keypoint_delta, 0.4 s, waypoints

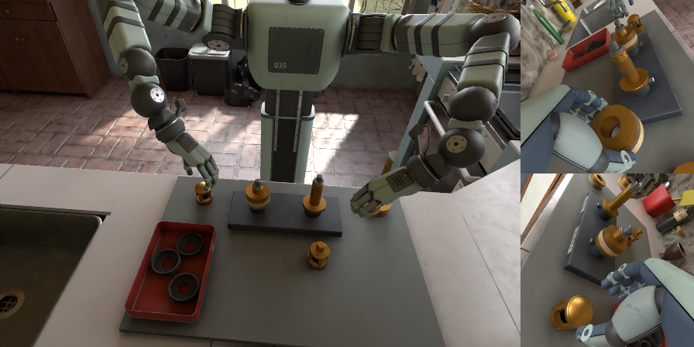R -133 515 535, 0 100 0, 86 0 -50, 52, tips 12 7 105, 18 72 105, 3 72 105, -11 72 102. L 237 506 452, -11 96 25, 93 1 36, 51, tips 12 -9 104, 18 -73 105, 3 -72 105, -10 -67 102. Base. Camera 610, 1 69 73, 100 -1 0

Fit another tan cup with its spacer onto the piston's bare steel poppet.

R500500500495500502503500498t500500500i500500500m500500500r500500500 L403424530487499495515499506t501482497i499512499m501507499r500500500
